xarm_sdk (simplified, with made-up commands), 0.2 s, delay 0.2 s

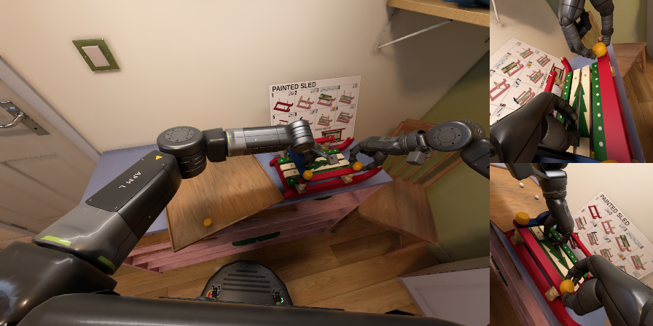R 458 -375 136, -1 -1 -100, 78 63 -1, 20, tips 15 30 124, 25 66 126, 7 64 125, -10 40 63, -21 39 57. L 499 -213 79, 0 0 -100, -71 70 0, 16, tips 15 -31 124, 24 -62 125, 6 -62 125, -10 -40 66, -21 -39 60. Base. Head 3 49. Camera 87 1 578, 63 4 -78, 5 -100 0
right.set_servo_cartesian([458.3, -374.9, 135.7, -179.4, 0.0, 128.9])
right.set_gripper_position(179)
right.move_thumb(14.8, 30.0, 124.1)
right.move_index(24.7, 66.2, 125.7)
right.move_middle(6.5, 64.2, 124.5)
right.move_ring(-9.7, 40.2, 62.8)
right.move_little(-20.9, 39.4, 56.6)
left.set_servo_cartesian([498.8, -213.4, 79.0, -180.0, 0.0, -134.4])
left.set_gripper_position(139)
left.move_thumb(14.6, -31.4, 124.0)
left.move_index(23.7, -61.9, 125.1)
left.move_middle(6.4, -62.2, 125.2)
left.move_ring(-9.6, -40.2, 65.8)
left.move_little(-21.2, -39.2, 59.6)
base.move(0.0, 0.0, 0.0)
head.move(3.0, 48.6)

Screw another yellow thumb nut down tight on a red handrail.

right.set_servo_cartesian([459.1, -374.5, 135.9, -179.9, -0.3, 91.3])
right.set_gripper_position(47)
right.move_thumb(17.6, 49.3, 118.1)
right.move_index(22.8, 54.9, 122.7)
right.move_middle(6.2, 57.9, 122.2)
right.move_ring(-9.7, 40.2, 58.7)
right.move_little(-20.9, 39.9, 53.6)
left.set_servo_cartesian([495.9, -210.2, 61.4, -180.2, 0.1, -134.4])
left.set_gripper_position(249)
left.move_thumb(16.7, -19.7, 126.0)
left.move_index(23.9, -62.3, 125.3)
left.move_middle(6.5, -62.9, 126.3)
left.move_ring(-10.0, -40.4, 65.2)
left.move_little(-20.9, -39.0, 59.1)
base.move(0.0, 0.1, 0.0)
